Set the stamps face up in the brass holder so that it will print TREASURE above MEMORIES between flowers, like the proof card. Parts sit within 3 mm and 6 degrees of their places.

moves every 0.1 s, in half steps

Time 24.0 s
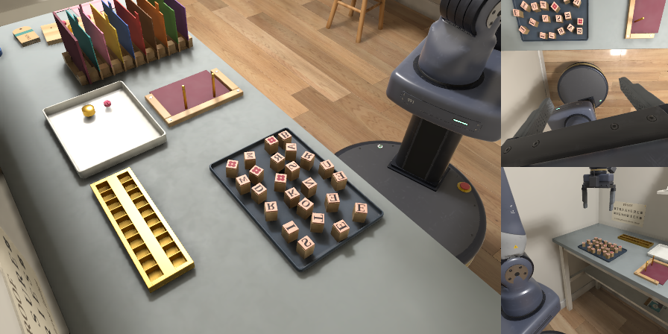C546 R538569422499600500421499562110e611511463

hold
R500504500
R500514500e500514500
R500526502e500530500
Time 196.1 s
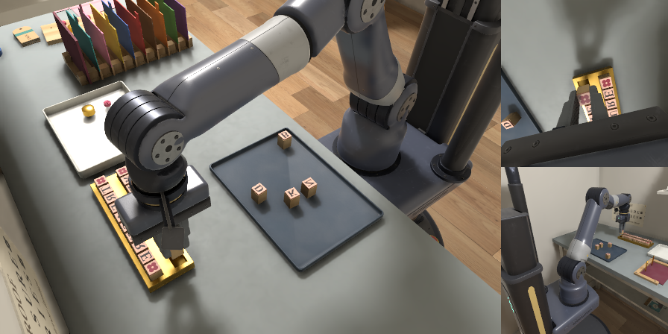C546 R472633335499600500418499442019e532563394

R503514504
R503528504
R503530504
R501524503
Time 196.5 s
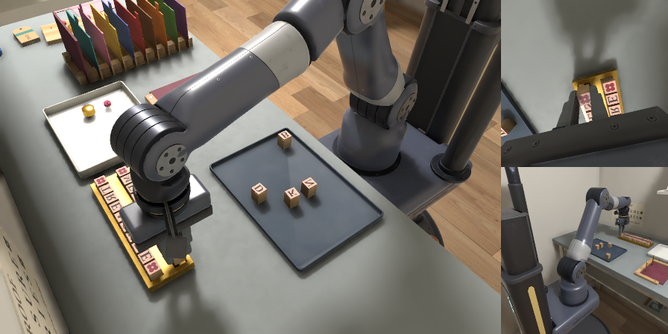C546 R473638335499600500418499442019e532563394

R501520503
R501516503
R501512503
hold
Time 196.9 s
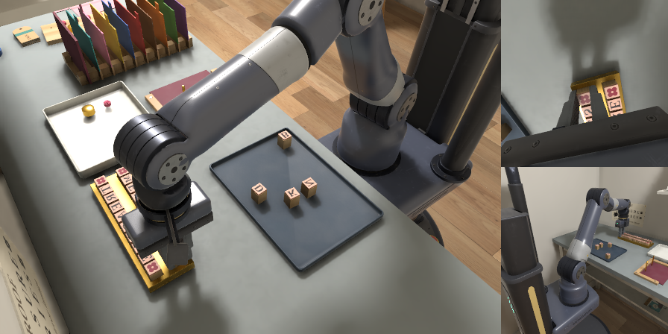C546 R473641335499600500418499442019e531563393

hold
R501498503500500500511
hold
hold
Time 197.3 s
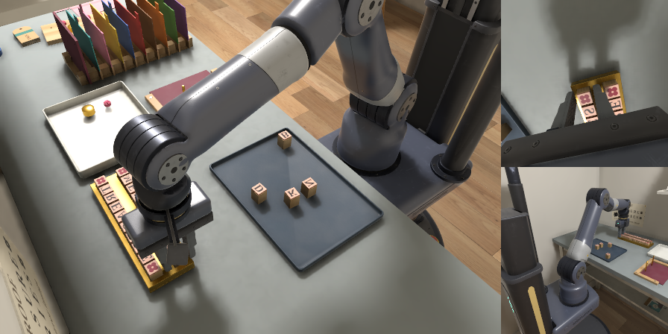C546 R473641335499600500418499442030e531563393

hold
R502494501
R502480501
R501464503
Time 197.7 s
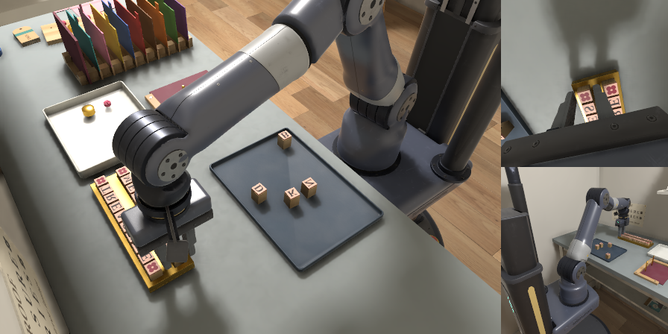C546 R473639335499600500418499442030e532563394

R501466507
R501474516
R506480537
R511480557
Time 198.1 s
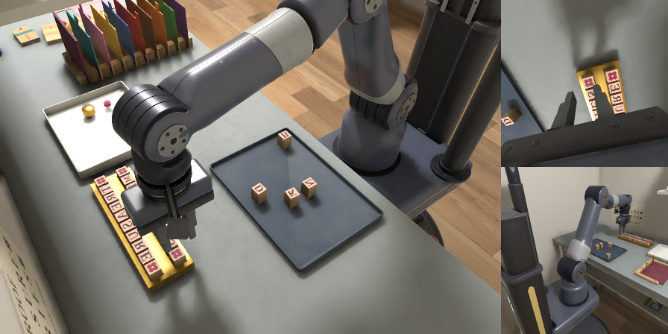C546 R474633340499600500418499442030e534561397

R513472583
R516468605
R518466613
R518466613
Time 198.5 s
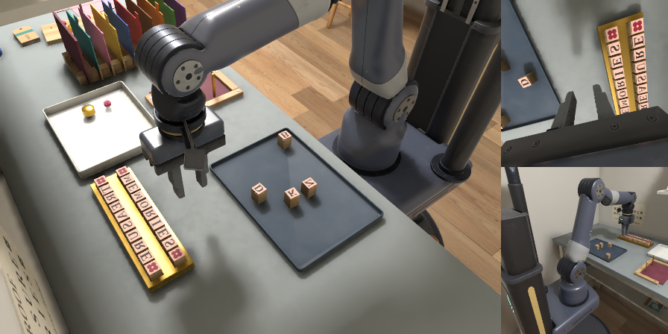C546 R477627363499600499418499442030e542552410

R517466615
R517468610
R517470599
R512474581
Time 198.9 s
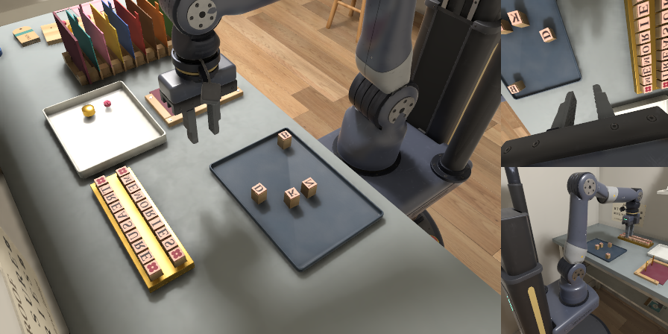C546 R480620385499600499418499442030e554547423

R508482558
R505490539
R502494519
hold
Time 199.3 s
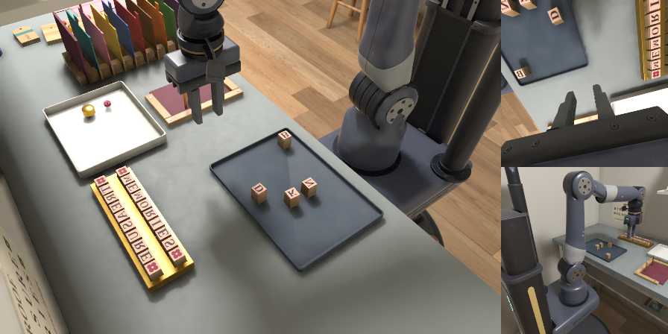C546 R481618392499600500418499442030e558546426

hold
hold
hold
hold
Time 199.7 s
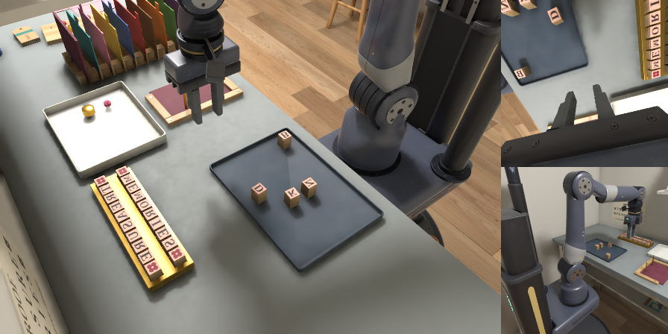C546 R481618392499600500418499442030e558546426

R500500500
hold
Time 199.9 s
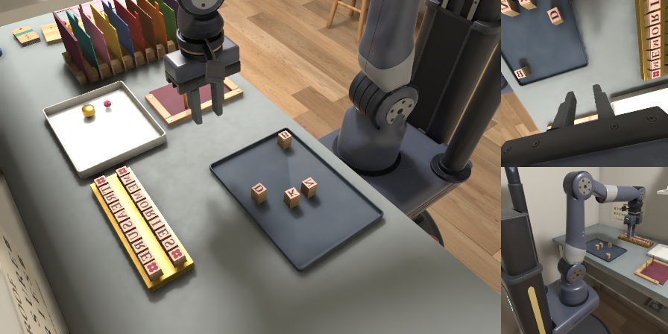C546 R481618392499600500418499442030e558546426

R500500500
hold
hold
hold
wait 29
done
